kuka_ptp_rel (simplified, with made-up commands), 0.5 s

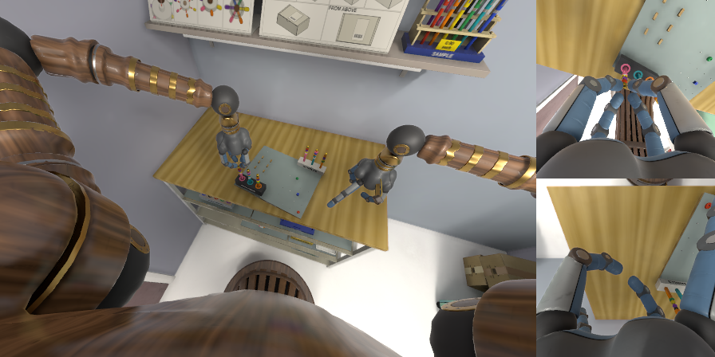R joints 66 88 -102 131 80 -82 29, 508 -276 991, 0 0 -100, 79 61 0, 21, tips 0 -20 163, 146 0 157, 0 20 162, -146 0 158. L joints 54 106 -109 128 92 -66 -143, 537 225 1023, 0 0 -100, 83 -55 0, 19, tips 0 19 178, 20 0 178, 0 -19 179, -19 0 178. Torso joints 388. Base. Camera 105 13 1618, 53 11 -84, 19 -98 0

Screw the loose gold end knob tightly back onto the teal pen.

R: PTP_REL {A1 -0.03, A2 -0.01, A3 0.00, A4 -0.05, A5 0.01, A6 0.00, A7 -0.02}
R: GRIP(21.0)
L: PTP_REL {A1 -0.47, A2 -1.39, A3 -1.48, A4 -0.34, A5 -1.98, A6 0.37, A7 0.58}
L: GRIP(18.5)
